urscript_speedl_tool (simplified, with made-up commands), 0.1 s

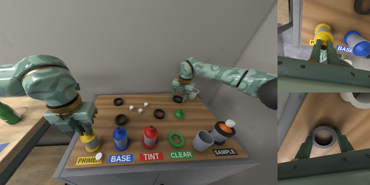R 251 392 442, 0 100 0, 81 0 -59, 58. L -184 303 170, 0 100 0, 100 0 6, 15. Base. Camera 420, 0 61 79, 100 0 0

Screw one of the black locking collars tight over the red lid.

right: speedl(in_tool([-0.011, 0.001, -0.019, -0.01, 0.00, -0.13]), a=5)
right: rq_move(145)
left: speedl(in_tool([0.001, 0.000, -0.045, -0.01, 0.02, 0.00]), a=5)
left: rq_move(255)
set_base([0.000, 0.000, 0.00])
